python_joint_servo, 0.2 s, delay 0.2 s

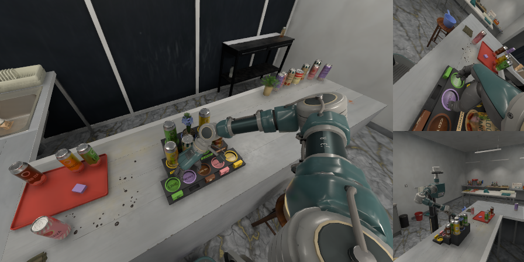R joints 84 62 -115 105 118 -40 -69, 424 -168 114, -1 0 -100, 0 100 0, 65, tips 15 7 124, 24 87 126, 6 87 125, -10 40 66, -22 39 60. Torso joints 895. Base. Head -28 46. Camera 124 -43 718, 61 -32 -72, -47 -88 0
arm.servo_j([1.463, 1.082, -2.012, 1.833, 2.056, -0.706, -1.204])
arm.gripper.move(0.065)
arm.move_thumb(0.015, 0.007, 0.124)
arm.move_index(0.024, 0.087, 0.126)
arm.move_middle(0.006, 0.087, 0.125)
arm.move_ring(-0.010, 0.040, 0.066)
arm.move_little(-0.022, 0.039, 0.060)
torso.move(0.895)
base.move(0.000, 0.000, 0.000)
head.move(-0.488, 0.803)

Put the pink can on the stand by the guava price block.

arm.servo_j([1.520, 0.823, -2.047, 1.843, 1.960, -0.588, -0.914])
arm.move_index(0.024, 0.088, 0.126)
arm.move_little(-0.021, 0.039, 0.060)
head.move(-0.491, 0.803)
